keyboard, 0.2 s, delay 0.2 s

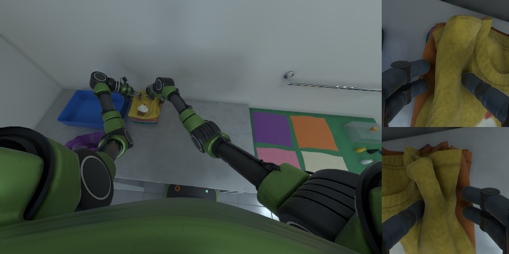R -224 689 567, -11 95 28, 98 15 -12, 34, tips 0 -26 145, 12 25 146, -12 25 147. L -366 689 580, 15 95 27, 99 -16 2, 33, tips 0 26 145, 12 -25 146, -12 -25 147. Base. Head 5 62. Camera 784, 0 88 47, 100 0 0

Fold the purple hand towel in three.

R> d12 r1 s1 e1 l1 x2 L> a11 w1 q1 j1 x1
